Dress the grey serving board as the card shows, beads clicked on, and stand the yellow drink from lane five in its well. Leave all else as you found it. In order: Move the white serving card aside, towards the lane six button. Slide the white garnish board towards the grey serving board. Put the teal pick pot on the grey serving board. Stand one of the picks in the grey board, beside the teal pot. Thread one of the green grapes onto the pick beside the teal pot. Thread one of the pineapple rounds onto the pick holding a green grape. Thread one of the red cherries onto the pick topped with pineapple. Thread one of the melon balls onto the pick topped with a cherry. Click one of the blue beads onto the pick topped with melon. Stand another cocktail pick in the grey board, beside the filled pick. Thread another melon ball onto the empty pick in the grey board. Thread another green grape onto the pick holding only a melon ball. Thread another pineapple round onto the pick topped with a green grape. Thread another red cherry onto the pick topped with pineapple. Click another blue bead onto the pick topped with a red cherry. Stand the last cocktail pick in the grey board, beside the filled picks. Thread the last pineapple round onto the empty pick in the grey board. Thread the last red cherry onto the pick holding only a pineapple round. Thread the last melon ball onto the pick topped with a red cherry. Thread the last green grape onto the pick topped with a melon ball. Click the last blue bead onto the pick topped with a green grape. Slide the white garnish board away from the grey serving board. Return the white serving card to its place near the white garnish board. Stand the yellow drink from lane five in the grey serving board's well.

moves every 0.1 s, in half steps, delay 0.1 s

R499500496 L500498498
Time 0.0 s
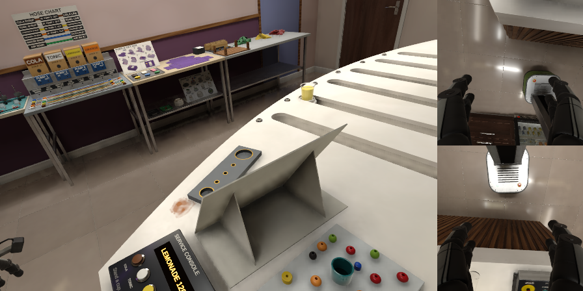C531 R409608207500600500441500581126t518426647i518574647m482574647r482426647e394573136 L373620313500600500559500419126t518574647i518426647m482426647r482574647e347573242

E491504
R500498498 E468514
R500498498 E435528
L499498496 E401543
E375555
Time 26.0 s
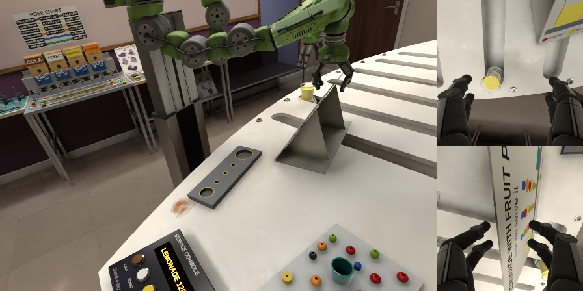C531 R592585471505600507418500558076t518454647i518546647m482545647r482455647e513536480 L604589568500600500421500439126t518574647i518426647m482426647r482574647e532553572

Rt500483500i500519500m500519500r500482500
R494496500t500485500i500519500m500519500r500482500
R496494499t500485500i500516499m500517499r500482499
R496488499r500488499
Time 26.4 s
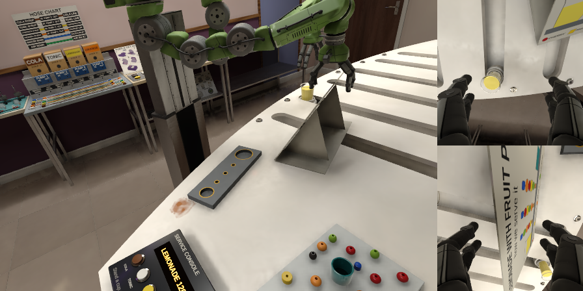C531 R592584471505600507418500558121t518433647i518570647m482569647r482432647e513535480 L604589568500600500421500439126t518574647i518426647m482426647r482574647e532553572

R497468497t500493500m500505500
R498452493499498499500t500496499r500499500
R493448469494490500500i500501500
R482460442489480501500
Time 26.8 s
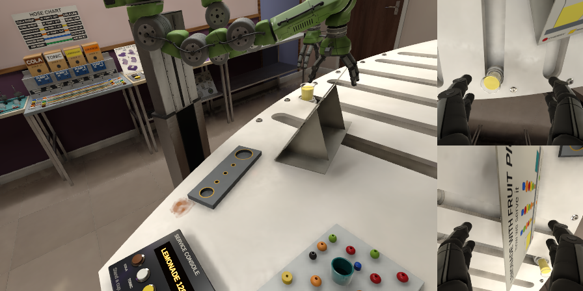C531 R592577470505600506418501557126t518426647i518573646m482574647r482426646e514531480 L604589568500600500421500439126t518574647i518426647m482426647r482574647e532553572

R475474416484472499500e493482472
R469490405482468500500t500500501e488502471
R467498401480466501500e484506470
R467500401480464501500e483506471
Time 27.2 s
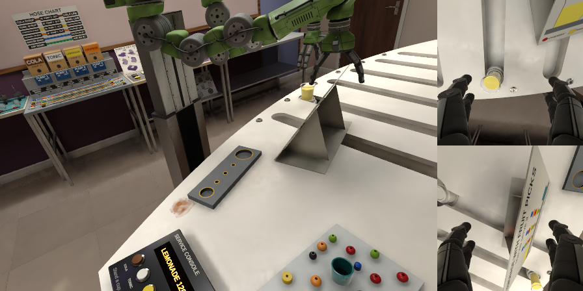C531 R588573452505600496408506539126t518425646i518574646m482574647r482426646e512528475 L604589568500600500421500439126t518574647i518426647m482426647r482574647e532554572

R469500403479464500500t500501500
R468498404479466500500
R468498404480466501500
R468500404480466501500
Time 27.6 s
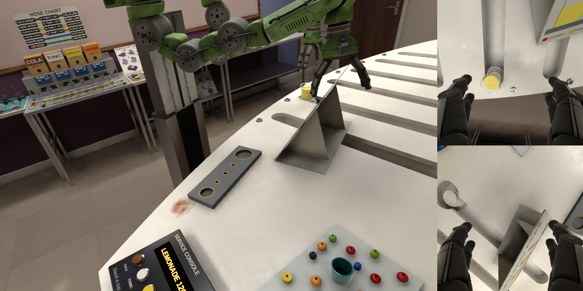C531 R582573429507598482401509509126t518426647i518574646m482574647r482426646e506530467 L604589568500600500421500439126t518574647i518426647m482426647r482574647e532553572

R469510408480466501500
R471516415480466498500
R474522426482468500500
R477526439482470500500
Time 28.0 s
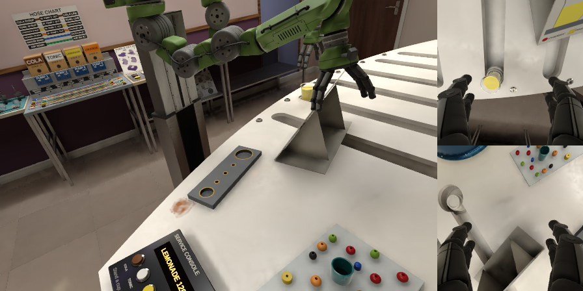C531 R577576413512596473401509487126t518426647i518574646m482574647r482426646e502535463 L604589568500600500421500439126t518574647i518426647m482426647r482574647e532553572

R480532445483472498500
R480538447484472499500
R481540449484472499500
R481540449484472499500
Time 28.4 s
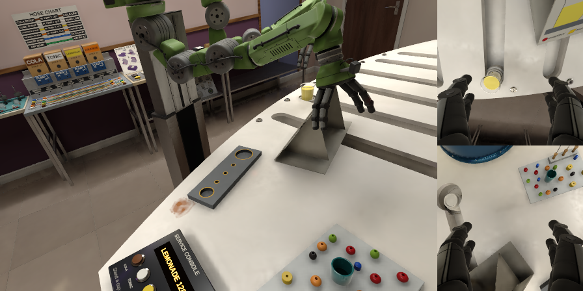C531 R574584400519592465407506463126t518426647i518574646m482574647r482426646e496545459 L604589568500600500421500439126t518574647i518426647m482426647r482574647e532553572

R482540451484472499500
R480538453484474499500
R484532461487478499500
R487522472490484499500
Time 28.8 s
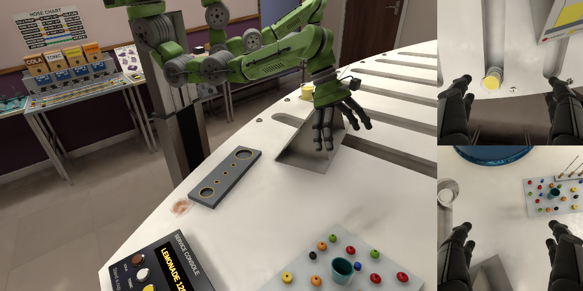C531 R571592390526588460416501446126t518426647i518574646m482574647r482426646e491553457 L604589568500600500421500439126t518574647i518426647m482426647r482574647e532553572

R494510486
hold
hold
hold
hold
